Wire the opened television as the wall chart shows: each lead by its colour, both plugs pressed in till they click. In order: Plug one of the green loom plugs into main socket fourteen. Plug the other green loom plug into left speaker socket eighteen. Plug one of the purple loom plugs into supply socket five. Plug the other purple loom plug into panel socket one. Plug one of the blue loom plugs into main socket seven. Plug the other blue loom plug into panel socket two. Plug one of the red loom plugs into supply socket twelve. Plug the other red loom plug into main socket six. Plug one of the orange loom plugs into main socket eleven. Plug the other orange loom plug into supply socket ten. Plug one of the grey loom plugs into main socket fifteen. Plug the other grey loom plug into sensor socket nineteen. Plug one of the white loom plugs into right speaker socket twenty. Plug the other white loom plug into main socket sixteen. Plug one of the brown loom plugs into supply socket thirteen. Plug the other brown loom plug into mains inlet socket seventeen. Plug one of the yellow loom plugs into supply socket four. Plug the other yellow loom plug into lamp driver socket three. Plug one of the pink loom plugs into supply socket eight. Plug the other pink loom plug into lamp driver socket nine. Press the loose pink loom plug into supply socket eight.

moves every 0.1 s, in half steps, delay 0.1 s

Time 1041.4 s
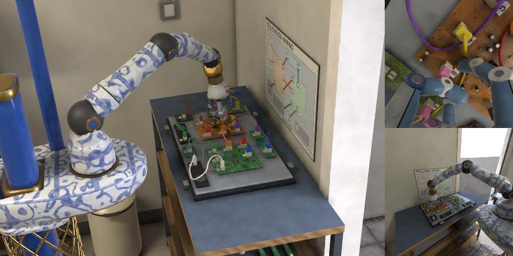C529 R511755719515599499410513459025t500514613i521511647m479512646e464657658

R506506500t500496516m500500501
Rt500502511
Rt500505508
Rt500505506
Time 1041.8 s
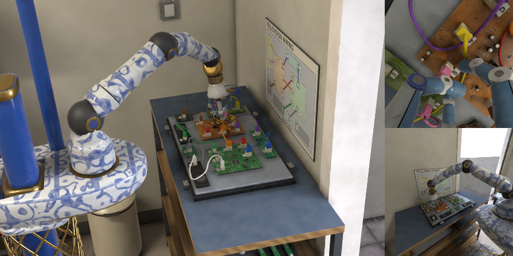C529 R511754720515599500410514459028t500518622i521512647m478512647e464656658

Rt500504505
Rt500499500
Rt500490504
Rt500489506
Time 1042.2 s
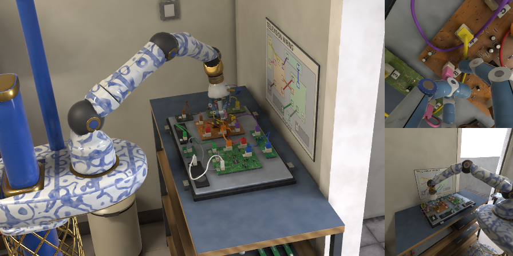C529 R512754720515599499410513460032t500523622i521512647m479512647e464656658

Rt500489505
Rt500489505
Rt500489504
Rt500489504
